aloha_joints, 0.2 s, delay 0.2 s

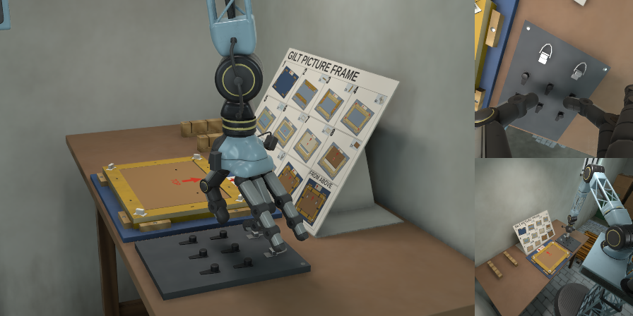R joints 40 62 2 110 -10 9 42, 505 -351 58, 0 1 -100, 32 -95 -1, 42, tips 0 -40 165, 30 125 157, 0 26 160, -30 124 157. Torso joints 821. Base. Camera 26 -1308 538, 42 85 -31, 90 -45 0
[0.701, 1.081, 0.036, 1.919, -0.171, 0.154, 0.729, 0.28, 0.000, -0.040, 0.165, 0.030, 0.125, 0.157, 0.000, 0.026, 0.160, -0.030, 0.124, 0.157, 0.821, 0.000, 0.000, 0.000]

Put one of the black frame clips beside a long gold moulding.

[0.763, 1.129, 0.022, 1.835, -0.146, 0.173, 0.788, 0.20, 0.000, -0.028, 0.158, 0.030, 0.125, 0.157, 0.000, 0.025, 0.160, -0.030, 0.125, 0.157, 0.820, 0.000, 0.000, 0.000]
